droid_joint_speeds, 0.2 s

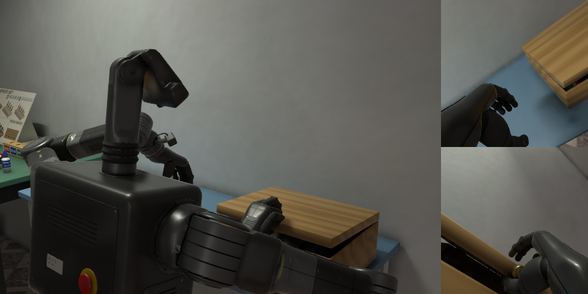R joints 71 31 -100 136 -51 -106 84, 462 -62 155, 92 0 -39, 39 0 92, 35, tips 15 22 125, 24 72 125, 6 72 125, -10 40 66, -22 39 59. L joints 93 69 -62 136 72 -87 67, 424 226 176, 0 -10 -99, -100 0 0, 52, tips 15 -13 124, 21 -80 126, 4 -81 126, -13 -81 122, -27 -82 109. Torso joints 174. Base. Camera -436 -654 615, 74 62 -25, 64 -77 -1

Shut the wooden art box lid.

[-0.18, -0.02, 0.10, 0.04, -0.13, 0.04, -0.13, 0.65, 0.000, 0.000, 0.000, 0.000, 0.000, 0.000, 0.000, 0.000, 0.000, 0.000, 0.000, 0.000, 0.000, 0.000, 0.000, -0.01, 0.00, -0.01, 0.00, -0.01, 0.01, 0.00, 0.45, 0.000, 0.000, 0.000, 0.000, 0.000, 0.000, 0.000, 0.000, 0.000, 0.000, 0.000, 0.000, 0.000, 0.000, 0.000, 0.003, 0.000, 0.000, 0.00]
